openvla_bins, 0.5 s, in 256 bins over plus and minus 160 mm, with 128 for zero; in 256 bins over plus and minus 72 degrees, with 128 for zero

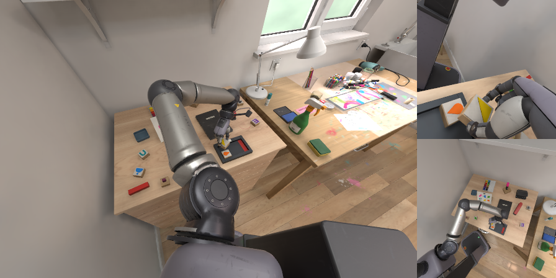R 72 14 647, 16 70 69, -62 61 -48, 22, tips 12 15 104, 13 62 105, 5 38 53, -8 35 47. Base. Head -83 52. Camera 1409, 0 -62 -79

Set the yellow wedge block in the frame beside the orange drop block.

158 137 136 128 82 70 23 128 128 128 128 128 128 128 128 128 128 128 128 128 128 128 128 128
